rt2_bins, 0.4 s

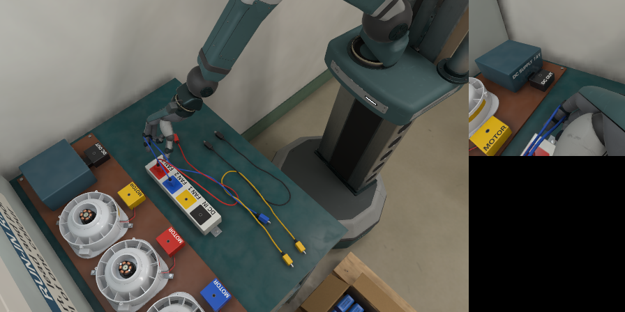R 678 -127 100, 50 45 -74, 36 -88 -30, 37, tips 18 9 124, 15 80 125, 6 44 78. Camera 793 426 914, -29 -44 -85, -83 56 -1

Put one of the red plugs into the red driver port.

0 116 117 161 128 128 123 255 127 161 123 132 95 123 128 127 125
